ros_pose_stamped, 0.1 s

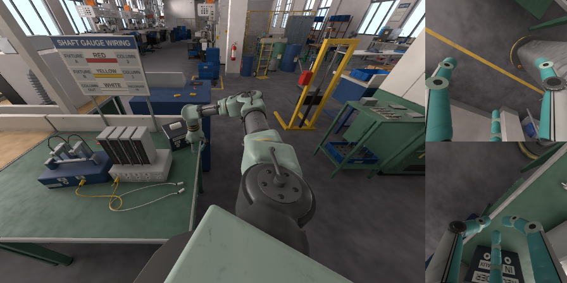R 435 -543 93, -6 -5 -100, 72 69 -8, 24, tips 0 -20 147, 17 10 147, -17 10 147. L 399 354 359, 0 0 -100, 0 -100 0, 142, tips 0 82 147, 71 -41 147, -71 -41 147. Base. Head -60 40. Camera 68 -75 651, 38 -66 -64, -87 -50 0
right_pose: {position: {x: 0.4351, y: -0.5429, z: 0.0927}, orientation: {x: -0.393, y: -0.919, z: 0.035, w: 0.016}}
right_gripper: {position: 0.0239}
right_thumb: {thumb_x: 0.0000, thumb_y: -0.0200, thumb_z: 0.1468}
right_index: {index_x: 0.0171, index_y: 0.0102, index_z: 0.1465}
right_middle: {middle_x: -0.0173, middle_y: 0.0099, middle_z: 0.1468}
left_pose: {position: {x: 0.3991, y: 0.3537, z: 0.3591}, orientation: {x: -1.000, y: 0.000, z: 0.001, w: 0.001}}
left_gripper: {position: 0.1421}
left_thumb: {thumb_x: 0.0000, thumb_y: 0.0820, thumb_z: 0.1466}
left_index: {index_x: 0.0711, index_y: -0.0410, index_z: 0.1465}
left_middle: {middle_x: -0.0711, middle_y: -0.0410, middle_z: 0.1465}
base: {forward: 0.0000, left: 0.0000, turn_left: 0.000}
head: {pan: -1.046, tilt: 0.698}

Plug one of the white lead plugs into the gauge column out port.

right_pose: {position: {x: 0.4320, y: -0.4553, z: 0.1057}, orientation: {x: -0.274, y: -0.948, z: 0.153, w: 0.045}}
right_gripper: {position: 0.0240}
right_index: {index_x: 0.0170, index_y: 0.0103, index_z: 0.1468}
right_middle: {middle_x: -0.0174, middle_y: 0.0099, middle_z: 0.1468}
left_pose: {position: {x: 0.3990, y: 0.3539, z: 0.3591}, orientation: {x: -1.000, y: 0.000, z: 0.001, w: 0.001}}
base: {forward: -0.0002, left: 0.0000, turn_left: 0.000}
